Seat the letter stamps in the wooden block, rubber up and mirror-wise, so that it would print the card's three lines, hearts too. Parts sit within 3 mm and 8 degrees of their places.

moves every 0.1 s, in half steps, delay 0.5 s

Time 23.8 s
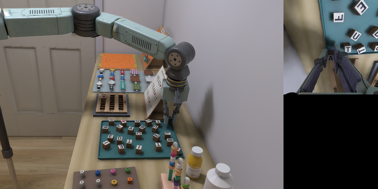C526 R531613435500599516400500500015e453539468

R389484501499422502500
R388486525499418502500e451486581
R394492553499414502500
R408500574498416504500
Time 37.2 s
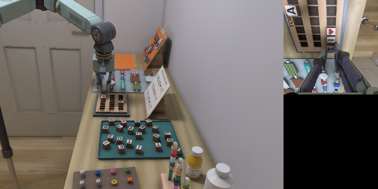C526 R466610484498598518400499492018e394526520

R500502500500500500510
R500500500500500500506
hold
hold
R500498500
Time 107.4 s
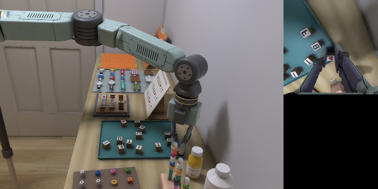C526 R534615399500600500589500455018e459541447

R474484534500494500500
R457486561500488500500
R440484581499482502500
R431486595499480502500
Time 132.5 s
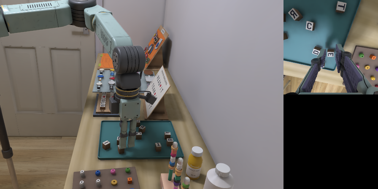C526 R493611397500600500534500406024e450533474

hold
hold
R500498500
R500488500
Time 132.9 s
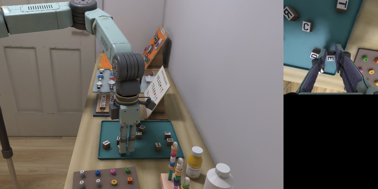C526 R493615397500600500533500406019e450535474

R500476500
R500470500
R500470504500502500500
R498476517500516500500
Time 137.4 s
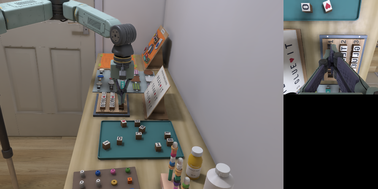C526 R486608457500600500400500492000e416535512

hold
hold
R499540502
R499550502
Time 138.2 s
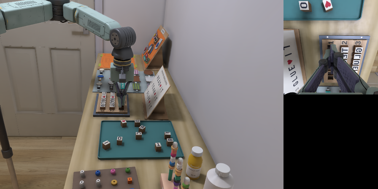C526 R486611457501600501400501492000e416536511

R501494498496498503518
R510480485497488501500e506500497
R520474465498476499500
R538478439498456499500
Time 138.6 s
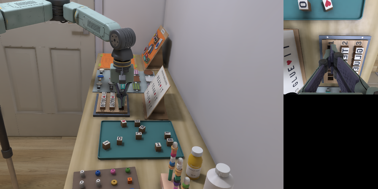C526 R486611457501600502400501492000e417536511

R556484414500440500500
R562494402500432500500
R563502400500430500500
R556510410500436500500
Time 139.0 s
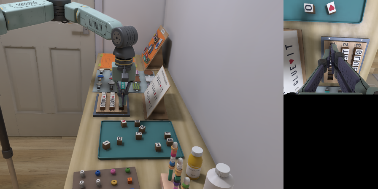C526 R488609454500600500401500485005e417536511

R543518430501450498500
R529518452499466497500
R517514475499480497500
R506506492
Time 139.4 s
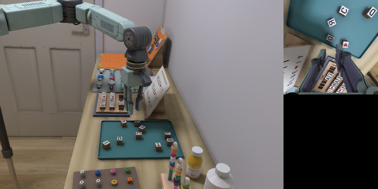C526 R500606436500600500418500443024e432535499

R501502498
R500500500500500500500
hold
R500502500
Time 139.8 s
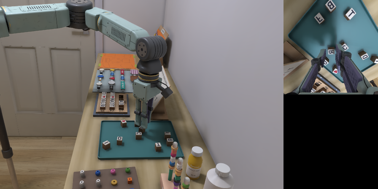C526 R508609422499600500441500419024e444537485

R502514501
R502524501
R500524500
R500518500500500500486
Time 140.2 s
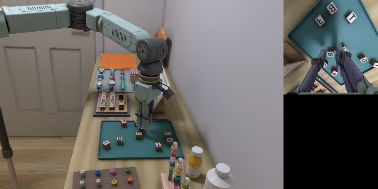C526 R509610421500600500443500418024e445537484

hold
hold
hold
hold
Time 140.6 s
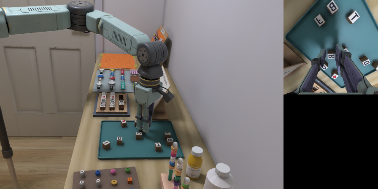C526 R509613422500600500443500418024e445538484

hold
hold
R500490500
R500478500
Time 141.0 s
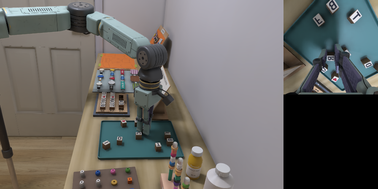C526 R509615422500600500443500418018e445540483

R500470500
R497468501500502500500
R489472512500512500500
R480478530500526500500
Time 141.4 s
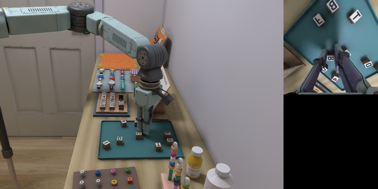C526 R509615422500600500443500418018e445539483

R463480553500544500500
R446480573500560500500
R438488585499568502500
R436498588499570502500
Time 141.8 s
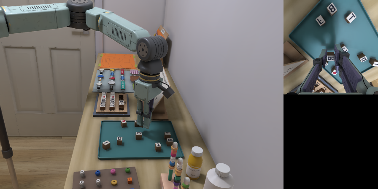C526 R509609422500600500442500418018e445536484

R444508577499562502500
R454514562501552503500
R470516541501534503500
R484512521502518501500
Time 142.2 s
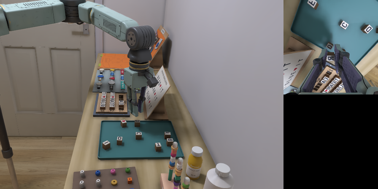C526 R501604432501600500420501440018e436533495

R493508510500510500500
hold
hold
hold
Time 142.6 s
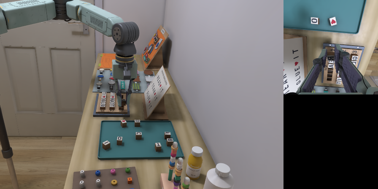C526 R488606450500600500401500486018e421534508

R502514501502498501500
R502526501
R503526499
R501518498
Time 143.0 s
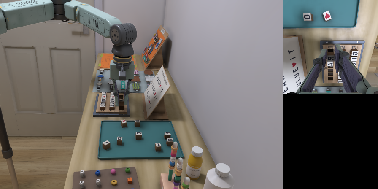C526 R486607452500600500400500493018e418535510

R500510500
R500506500
hold
hold
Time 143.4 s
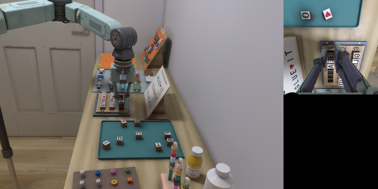C526 R487610452500600500400500492018e419536510

R500506500498500499510
R502506501498500499506
hold
R500500500
R498488499e496502503
R500474500
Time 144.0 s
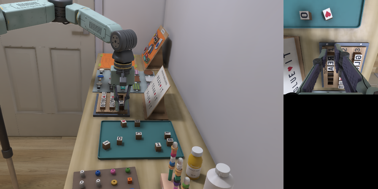C526 R487612452500600500400500492018e419537510

R500474500
R500484500
hold
hold
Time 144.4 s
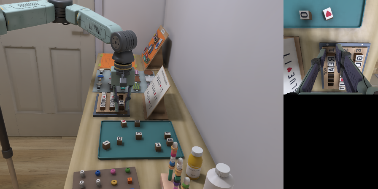C526 R487613452500600500400500492024e419537510

R500500500500500500476
hold
hold
hold
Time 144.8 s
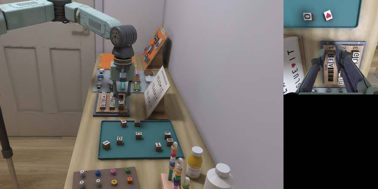C526 R487608452500600500400500492024e418536510

hold
hold
R500514500
R500536500
R500540500
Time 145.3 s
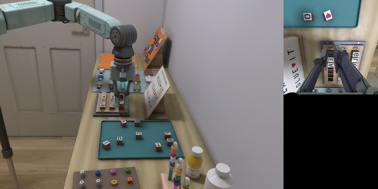C526 R487608452500600500400500492012e418536510

hold
R500522500
hold
hold
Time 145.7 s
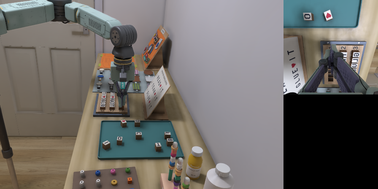C526 R487609452500600500400500492000e418536510

R500506500
R501490498499498502518
R501482485500484500500
R504478466500468500500
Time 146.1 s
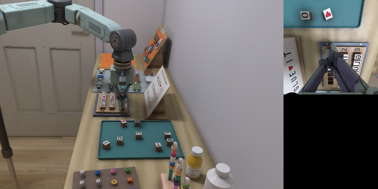C526 R487611452501600500400501492000e419537510

R506480440500446500500
R508484416500424500500
R509490401500414500500
R510496399500412500500
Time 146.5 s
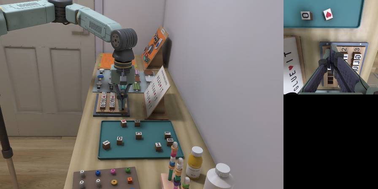C526 R487610452500600500401500489001e419537510

R510502399498410499500
R510506399498408499500
R508512412500420500500e546508443
R506516429500436500500e537512451
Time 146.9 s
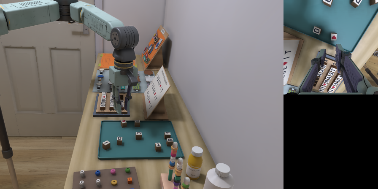C526 R488606436500600500416500446024e426534504

R504516453500456500500e524512467
R503510477499474497500
R500506491
R501502498500498500500
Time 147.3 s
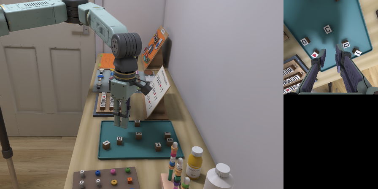C526 R491607415500600500468500405024e439533491

hold
hold
R500512500
R500524500
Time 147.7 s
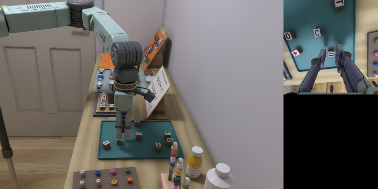C526 R492610406500600500496500400024e446535482

R500526500
R500518500500500500486
R500508500
hold
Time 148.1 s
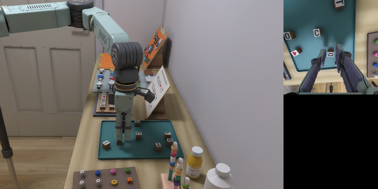C526 R492610406500600500497500400024e446535482

hold
hold
hold
R500498500
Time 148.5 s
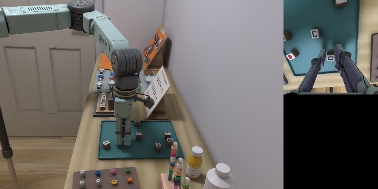C526 R492615406500600500497500400022e446537482

R500488500
R500478500
R500472500
R498470504500498500500
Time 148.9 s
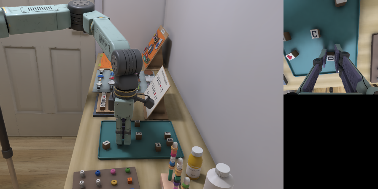C526 R492615406500600500497500400018e446538482

R497474519500486500500
R497480541500470500500
R494482571500448500500
R491484595499430502500
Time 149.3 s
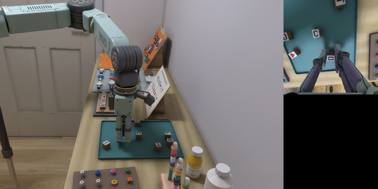C526 R492612406500600500497500400018e446536482

R490486610499420502500
R488490618500416500500
R489494616500416500500
R489498616502416501500
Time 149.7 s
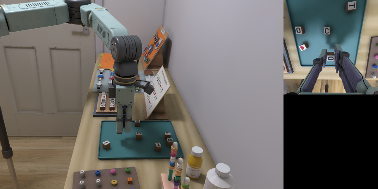C526 R491606412500600500513500401018e443533486

R490502619502416501500e431498550
R489508616502416501500e435500543
R491512596500428500500
R492514581500440500500
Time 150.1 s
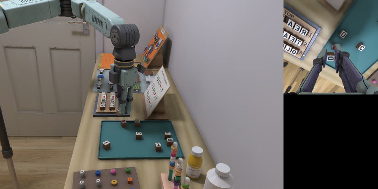C526 R488604437500600499568499427018e429529501

R495512554502460501500
R499508529502478501500
R501504512500492500500
R500502504500498500500
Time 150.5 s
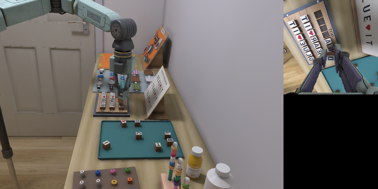C526 R486604462500600500598500481018e414528512

hold
hold
R501500498500500500500
R501502498
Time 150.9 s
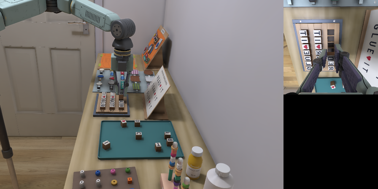C526 R485607472500600500600500507018e408527515

R500514500
R500526500
R501526498
R500518500
R500510500
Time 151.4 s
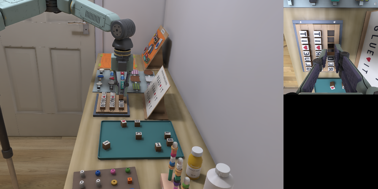C526 R485607472500600500600500508018e408527515

R500506500
hold
hold
hold
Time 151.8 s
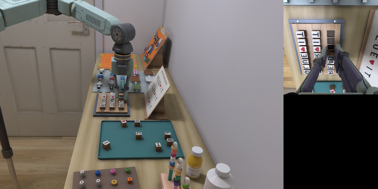C526 R485611472500600500600500508018e408530515

R500504500500500500510
R500504500500500500506
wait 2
R500490500
R500474500
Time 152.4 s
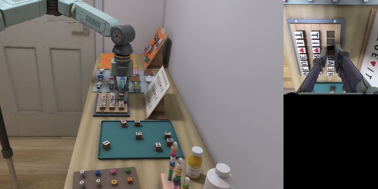C526 R485612472500600500600500508018e408530515

R500472500500500500476
R500484500
hold
hold
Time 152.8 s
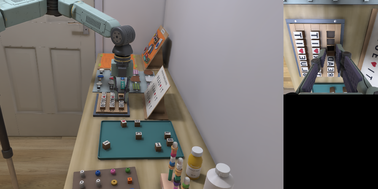C526 R485613472500600500600500508024e408530515

hold
hold
R500514500
R500536500
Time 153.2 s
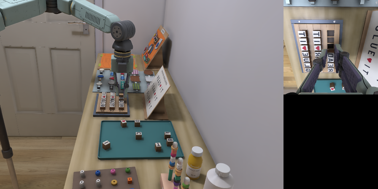C526 R485608472500600500600500508014e408528515

R500540500
hold
R500524500
hold
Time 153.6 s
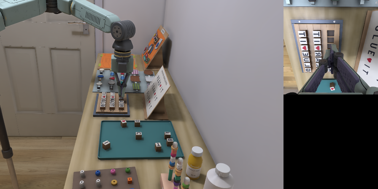C526 R485608472500600500600500508000e408528515

hold
R500506500
R499492497502502501518
R501482485502512501500
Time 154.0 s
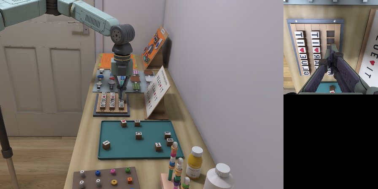C526 R485611472501600500600499508000e408530515

R500476469500526500500
R502480445500546500500
R504484423500562500500
R505490412500570500500
R505496403500576500500
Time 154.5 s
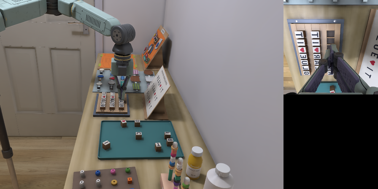C526 R485611472500600500600500507000e408529515

R505502403500576500500e558516462
R503508407500574500500
R503512420498564499500
R503516434498554499500
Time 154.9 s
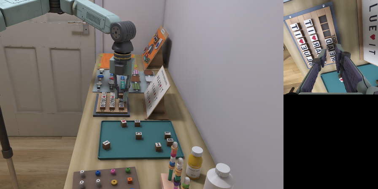C526 R486607461500600500597500475024e414528512

R502514461500534500500
R500512478500520500500
R500506491500508500500
hold
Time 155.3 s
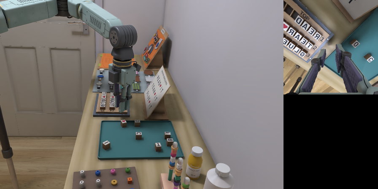C526 R487607440500600501568501427024e426530504

hold
hold
R501512503
R501524503
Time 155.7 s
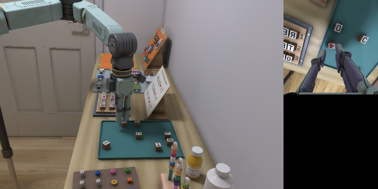C526 R487610430500600501544501410024e432532499

R502524501
R500518500500500500486
R500508500
R500502500
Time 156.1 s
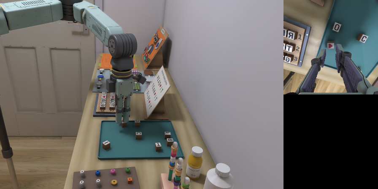C526 R487610429500600500543500410024e432532499

hold
hold
hold
R500498500
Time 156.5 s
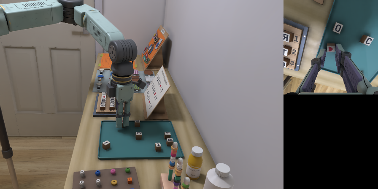C526 R487615429500600500543501410022e433535499

R500488500
R500478500
R500472500
R501470503500504500500
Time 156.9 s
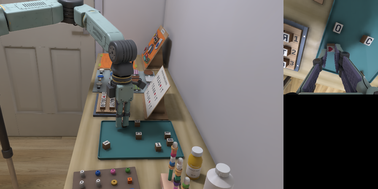C526 R488615429500600500543500410018e433535499

R500474513500516500500
R498480526500534500500
R497484548500560500500
R496484568499580502500
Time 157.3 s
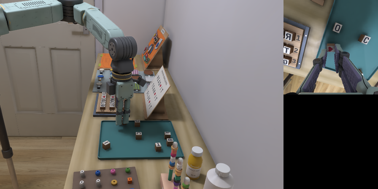C526 R488612429500600500543500410018e432533499

R496486581499592502500
R495490583500594500500
R496496586500598500500e449514537
R495500583500598500500
